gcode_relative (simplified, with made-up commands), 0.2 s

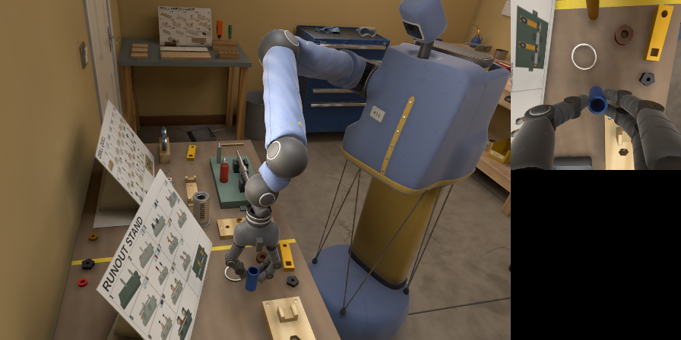R 880 188 94, 0 -1 -100, -88 48 0, 22, tips 0 -22 175, 15 21 178, -15 23 178. Base. Camera 1327 718 845, -53 -66 -53, -81 58 8

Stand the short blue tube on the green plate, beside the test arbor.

G91 G1 X-15.0 Y-33.2 Z34.9 A-0.4 B-0.2 C-0.5 S7.5
M100 (base) 0.0 -0.1 -0.1
